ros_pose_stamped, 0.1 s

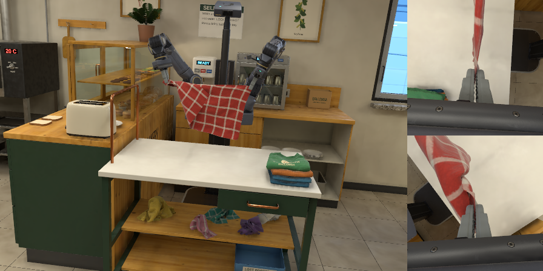R 485 -285 1195, 10 34 -94, 85 -52 -10, 3. L 493 193 1195, -1 -38 -93, -100 2 0, 3. Base. Camera 2503 169 1452, -96 -11 -27, -13 99 6
right_pose: {position: {x: 0.4853, y: -0.2852, z: 1.1948}, orientation: {x: -0.862, y: -0.474, z: -0.126, w: 0.125}}
right_gripper: {position: 0.0025}
left_pose: {position: {x: 0.4926, y: 0.1928, z: 1.1947}, orientation: {x: 0.686, y: -0.702, z: 0.134, w: 0.137}}
left_gripper: {position: 0.0028}
base: {forward: 0.0000, left: 0.0000, turn_left: 0.000}

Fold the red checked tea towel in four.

right_pose: {position: {x: 0.4872, y: -0.2862, z: 1.1961}, orientation: {x: -0.897, y: -0.408, z: -0.105, w: 0.132}}
right_gripper: {position: 0.0027}
left_pose: {position: {x: 0.4941, y: 0.1941, z: 1.1953}, orientation: {x: 0.687, y: -0.701, z: 0.134, w: 0.136}}
left_gripper: {position: 0.0047}
base: {forward: 0.0000, left: -0.0002, turn_left: 0.000}
